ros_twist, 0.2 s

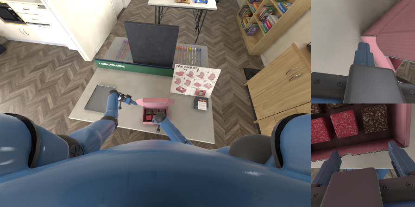R 364 -34 84, 18 0 -98, 1 -100 0, 94. L 531 184 104, 1 -67 -75, -64 -58 51, 0. Base. Head 0 63. Camera 91 -1 967, 46 0 -89, 0 -100 0

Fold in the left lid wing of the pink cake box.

right_twist: {linear: {x: 0.000, y: 0.000, z: 0.000}, angular: {x: 0.00, y: 0.00, z: 0.00}}
right_gripper: {position: 0.094}
left_twist: {linear: {x: 0.000, y: 0.000, z: 0.000}, angular: {x: 0.00, y: 0.00, z: 0.00}}
left_gripper: {position: 0.001}
cmd_vel: {linear: {x: 0.000, y: 0.000}, angular: {z: 0.00}}
head: {pan: 0.00, tilt: 0.00}
